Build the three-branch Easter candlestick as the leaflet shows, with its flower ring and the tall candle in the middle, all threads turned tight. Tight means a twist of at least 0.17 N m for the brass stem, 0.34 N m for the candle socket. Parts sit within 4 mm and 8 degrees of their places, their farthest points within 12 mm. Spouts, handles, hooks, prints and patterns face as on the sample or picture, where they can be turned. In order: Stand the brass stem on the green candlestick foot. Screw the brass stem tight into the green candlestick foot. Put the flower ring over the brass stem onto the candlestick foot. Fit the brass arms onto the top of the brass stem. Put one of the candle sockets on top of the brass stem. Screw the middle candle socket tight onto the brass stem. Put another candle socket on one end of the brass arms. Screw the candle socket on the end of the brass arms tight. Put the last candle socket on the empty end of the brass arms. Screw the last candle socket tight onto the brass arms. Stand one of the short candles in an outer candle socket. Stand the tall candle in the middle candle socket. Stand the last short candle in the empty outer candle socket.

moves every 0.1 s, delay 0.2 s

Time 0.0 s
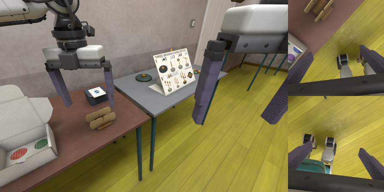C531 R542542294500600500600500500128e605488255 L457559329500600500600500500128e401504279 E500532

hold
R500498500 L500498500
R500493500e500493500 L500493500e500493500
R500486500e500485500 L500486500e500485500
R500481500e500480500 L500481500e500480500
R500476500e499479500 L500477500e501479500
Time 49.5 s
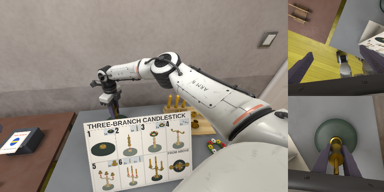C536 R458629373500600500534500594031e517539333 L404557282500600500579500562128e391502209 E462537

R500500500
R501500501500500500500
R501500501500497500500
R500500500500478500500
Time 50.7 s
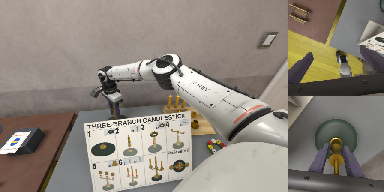C536 R458629373500600500417500555040e518541333 L404558282500600500579500562128e391502209 E462537

R500500500500448500500
R500499501500448500500
R500500500500448500500
R500500500500448500500
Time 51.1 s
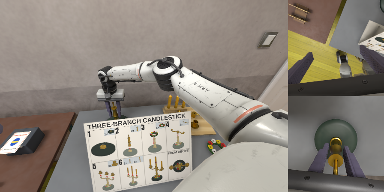C536 R458629373500600500402500479040e519543334 L404558282500600500579500562128e391502209 E462537

R500500500500448500500
R500500500500448500500
R500500500500448500500
R500500500500448500500
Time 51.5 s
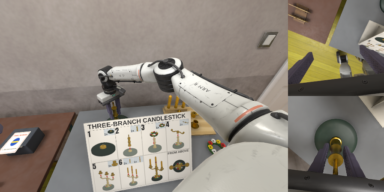C536 R458629373500600500447500415040e519544334 L404558282500600500579500562128e391502209 E462537

R500500500500448500500
R500500500500448499500
R500500500500448499500
R500500500500448500500
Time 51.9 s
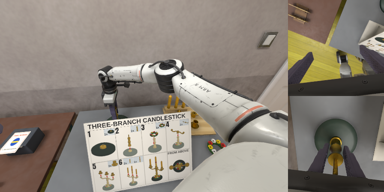C536 R458629373500600500523500403040e519545334 L404558282500600500579500562128e391502209 E462537

R500501500499448500500e500499499
R500501500499448500500
R499499500500448500500
R500500500500448500500
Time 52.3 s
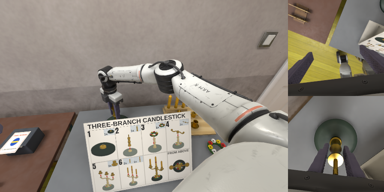C536 R458629373500600500586500448040e519545334 L404557282500600500579500562128e391502209 E462537

R501500500500451500460
R500500500500467500500
R500500500500485500500
hold
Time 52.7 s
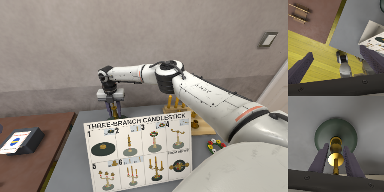C536 R458629373500600500599500513040e520545334 L404557282500600500579500562128e391502209 E462537

R500500500500502500500
hold
hold
R500501500500522500500
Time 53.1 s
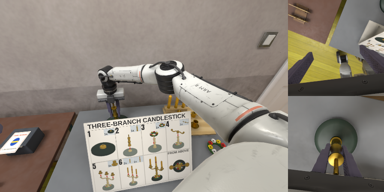C536 R458629373500600500599500515031e520545334 L404557282500600500579500562128e391502209 E462537

R500501500500544500500
R500502500500551500500
R500502500500552500500
R500502500500552500500
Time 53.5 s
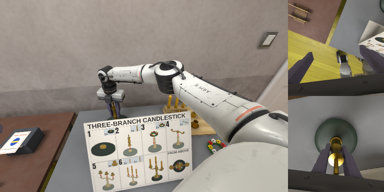C536 R458629373500600500593500463031e520545334 L404557282500600500579500562128e391502209 E462537

R500502500500552500500
R500502500500552500500e499495499
R500500500500496500500e501500500
hold
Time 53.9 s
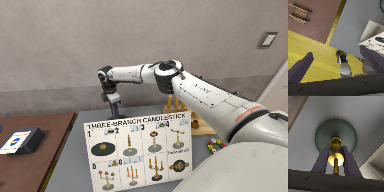C536 R457629373500600500542500409032e519544334 L404557282500600500579500562128e391502209 E462537

hold
hold
hold
R500501500499507500500
R500502500499514499500
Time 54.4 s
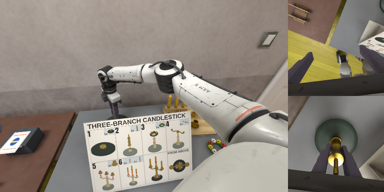C536 R457629373500600500561500421030e520545334 L404557282500600500579500562128e391502209 E462537

R500502500499516499500
R501502500499516499500
R501502500499516499500
R501502500499517499500
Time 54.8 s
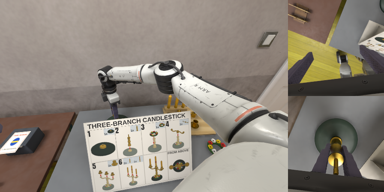C536 R457629374500600500546500411030e519545334 L404557282500600500579500562128e391502209 E462537

R501502500499517499500
R501502500500517500500
R501502500500513500500
hold
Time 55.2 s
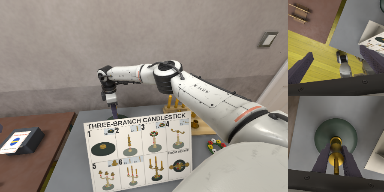C536 R457629373500600500527500404031e519545334 L404557282500600500579500562128e391502209 E462537

hold
R502501500500505500521
R502500500
hold
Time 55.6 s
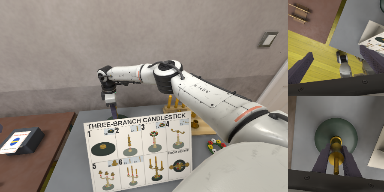C536 R457629373500600500522500403031e519545334 L404557282500600500579500562128e391502209 E462537

hold
hold
hold
hold
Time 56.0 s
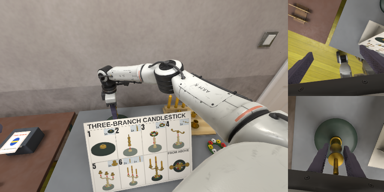C536 R458629373500600500520500402052e519545334 L404557282500600500579500562128e391502209 E462537

hold
hold
R500489500500501499500
R500476501
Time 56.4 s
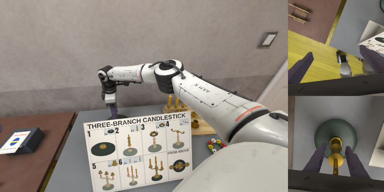C536 R458629373500600500518500402052e519545334 L404557282500600500579500562128e391502209 E462537

R500461500500502498500
R501451500500503497540
R504445501500504497540
R512447504500505496540
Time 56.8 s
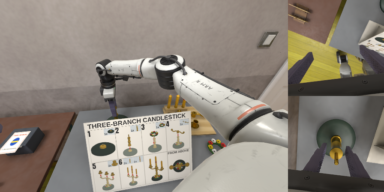C536 R458616374502600500515500401052e519537334 L404557282500600500579500562128e391502209 E462537

R532465510500506495540
R551485514500507494540
R562499514500508493522
R564504511500508493500e545493509
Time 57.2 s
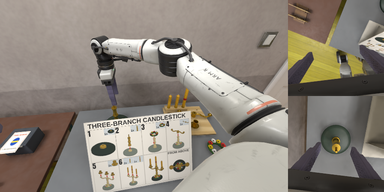C536 R468598377509600500507500400095e527528336 L404557282500600500579500562128e391502209 E462537

R564507506500508493500
R563509502499508493500
R563511499499507493500
R563511495499507493500
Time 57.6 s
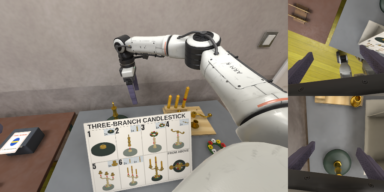C536 R496600381518598499495500400113e547527339 L404557282500600500579500562128e391502209 E462537

R562512491499508494500
R561513489499508494500
R560514485498508493500
R559515482498508493500e538505489
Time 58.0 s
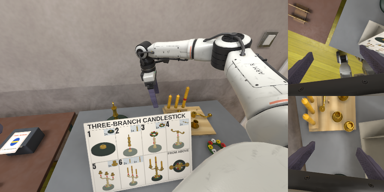C536 R523605378527596495483500401113e568529337 L404557282500600500579500562128e391502209 E462537

R557515479498508493500
R556516476498507494500
R555517473498507494500
R554518470497508493500
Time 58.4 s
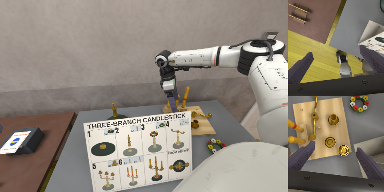C536 R549612370535593489472500404113e586532331 L404557282500600500579500562128e391502209 E462537

R550518467497508493500
R549519464497508494500
R547520462497507495500
R543521461497506495500
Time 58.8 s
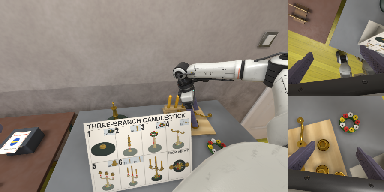C536 R573620356542589482461500408113e602540321 L404557282500600500579500562128e391502209 E462537

R537522462498506495500
R531522466498505496500e518505478
R522520476498503498500e510500487
R512517485499502499500
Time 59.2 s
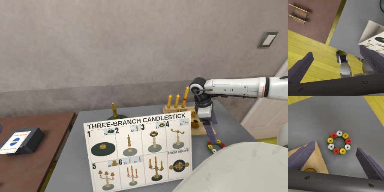C536 R591630339546585475452500412113e613545309 L404557282500600500579500562128e391502209 E462537

R505510493
hold
R499500500500500500500
hold
